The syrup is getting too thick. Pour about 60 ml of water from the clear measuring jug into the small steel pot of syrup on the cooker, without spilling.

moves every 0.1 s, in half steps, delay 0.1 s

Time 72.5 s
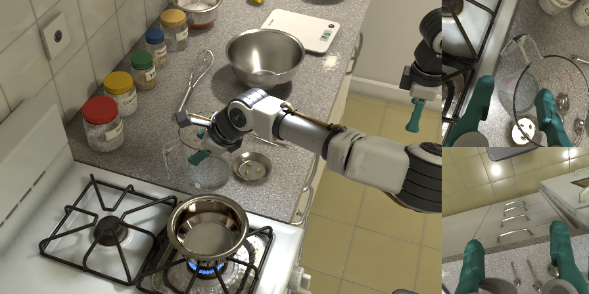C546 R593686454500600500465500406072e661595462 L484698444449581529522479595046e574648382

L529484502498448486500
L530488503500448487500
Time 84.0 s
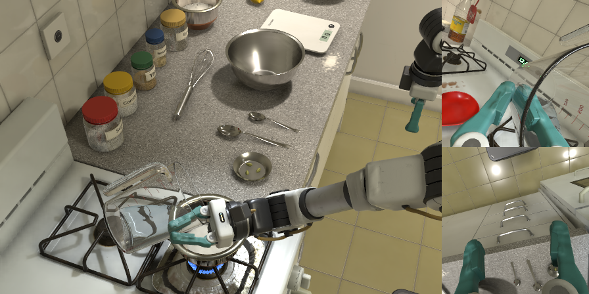C546 R593686454500600500465500406072e661595462 L475687383404492472475478594002e577637372

L509492502496498515500
L506492502496498512500
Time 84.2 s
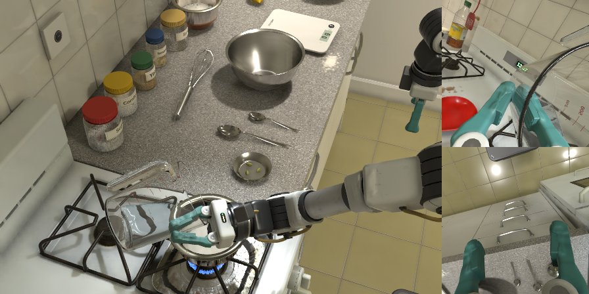C546 R593686454500600500465500406072e661595462 L475686384405486472475478594002e576639373

L506492502496498512500
L506492502497498510500
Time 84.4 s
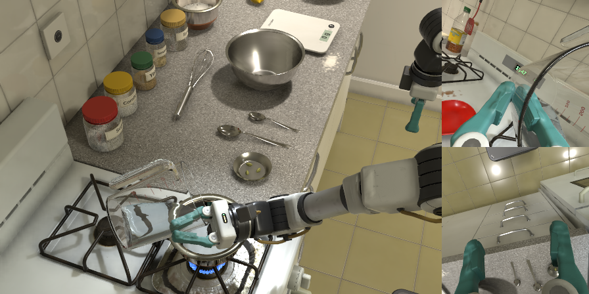C546 R593686454500600500465500406072e661595462 L476686383406483471475479595002e576640373

L506494502498500509500
hold
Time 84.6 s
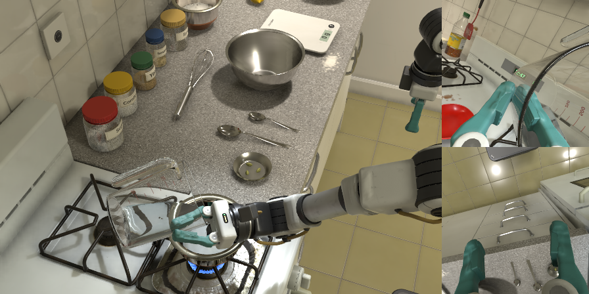C546 R593686454500600500465500406072e661595462 L476686384407479471475479595002e576641374

hold
hold
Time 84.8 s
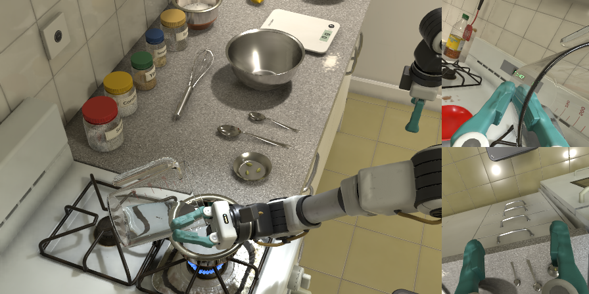C546 R593686454500600500465500406072e661595462 L476686384407478472476479595002e575642374

hold
hold
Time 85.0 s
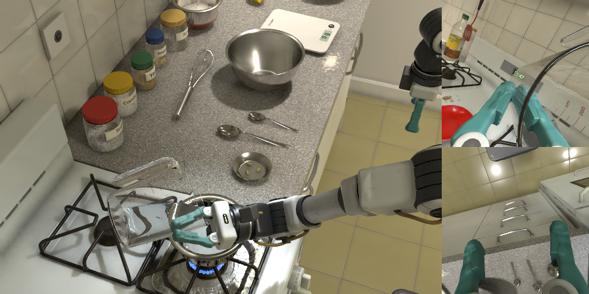C546 R593686454500600500465500406072e661595462 L476686384407478472476479595002e575642374

hold
hold
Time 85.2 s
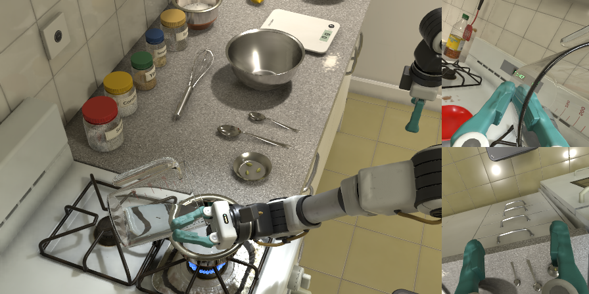C546 R593686454500600500465500406072e661595462 L476686384407478472476479595002e575642374

hold
hold
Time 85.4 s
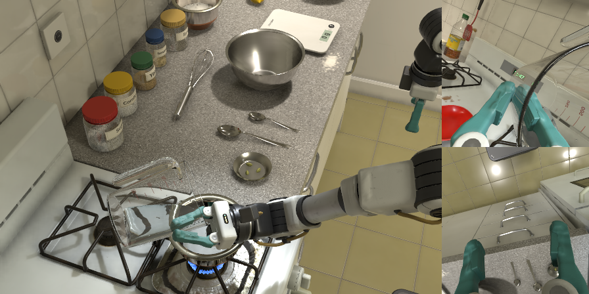C546 R593686454500600500465500406072e661595462 L476686384407478472476479595002e575642374

hold
hold
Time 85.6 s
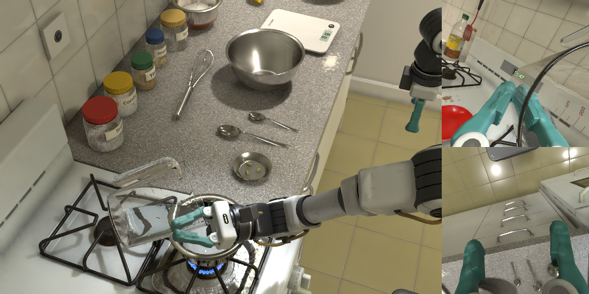C546 R593686454500600500465500406072e661595462 L476686384407478472476479595002e575642374

hold
hold
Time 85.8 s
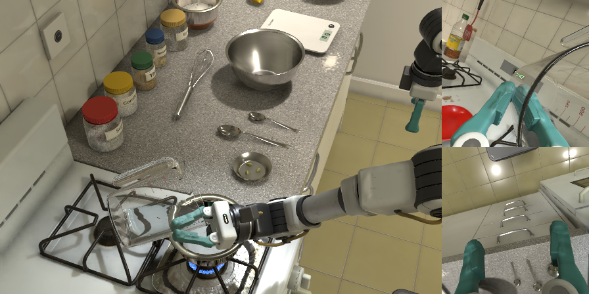C546 R593686454500600500465500406072e661595462 L476686384407478472476479595002e575642374

hold
hold
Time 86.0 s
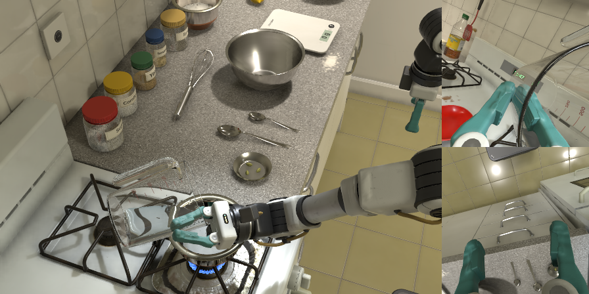C546 R593686454500600500465500406072e661595462 L476686384407478472476479595002e575642374

hold
hold
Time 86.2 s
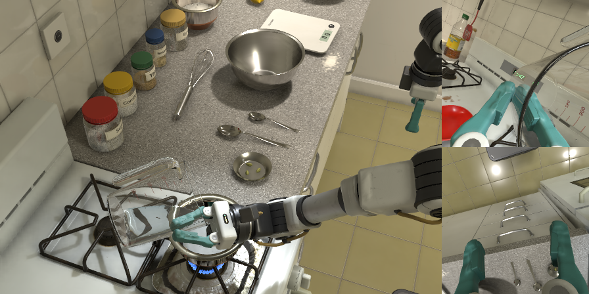C546 R593686454500600500465500406072e661595462 L476686384407478472476479595002e575642374

hold
hold
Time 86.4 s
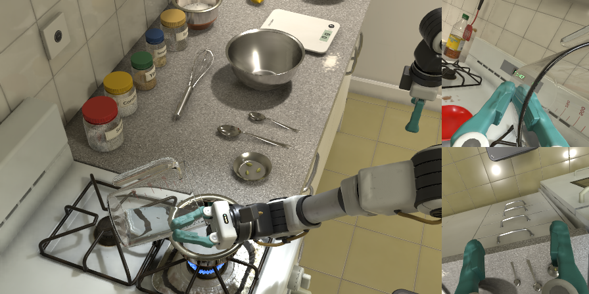C546 R593686454500600500465500406072e661595462 L476686384407478472476479595002e575642374

L503496500501500498500
L500498500504500491500
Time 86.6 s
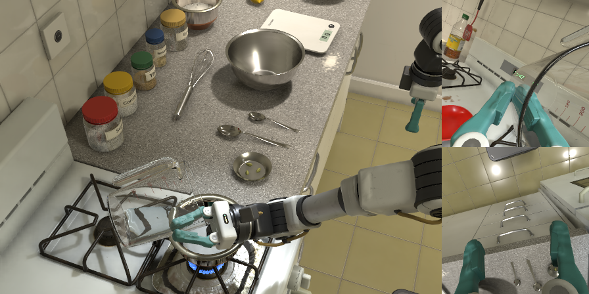C546 R593686454500600500465500406072e661595462 L476686384407478472476479595002e575642374

L497502500508502483500
L496506499511504476500
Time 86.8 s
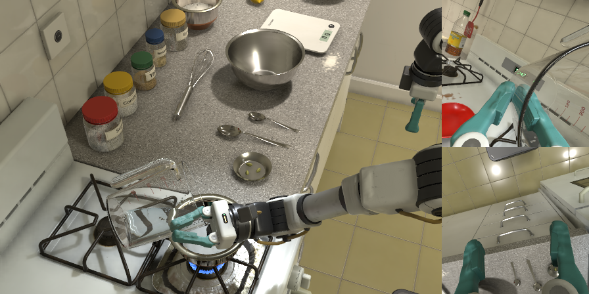C546 R593686454500600500465500406072e661595462 L475686383406483471475479594002e576641373

L494506498512506471500
L496504499511506473500
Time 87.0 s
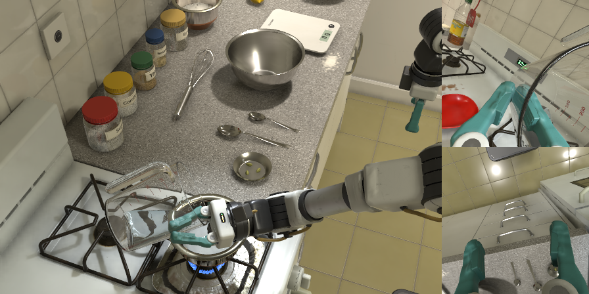C546 R593686454500600500465500406072e661595462 L475687383404493472475478594002e577639372

L497502500509504479500
L500500500505502486500
